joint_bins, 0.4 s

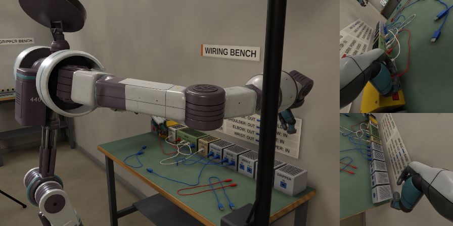R joints 88 67 -75 70 -72 61 122, 762 -584 306, 15 -13 -98, 63 77 0, 14, tips 24 34 133, 26 83 136, 9 55 93. L joints 57 45 -52 66 -81 62 89, 777 348 41, 29 0 -96, -6 100 -2, 0, tips 25 -44 134, 27 -70 135, 9 -56 79. Torso joints 557. Base. Camera -370 -1276 739, 58 77 -27, 80 -60 -2

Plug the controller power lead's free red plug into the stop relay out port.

128 129 128 129 128 128 128 30 128 128 128 128 128 128 128 128 128 117 140 129 150 129 122 136 0 127 131 130 127 126 130 128 128 128 128 128 128 128
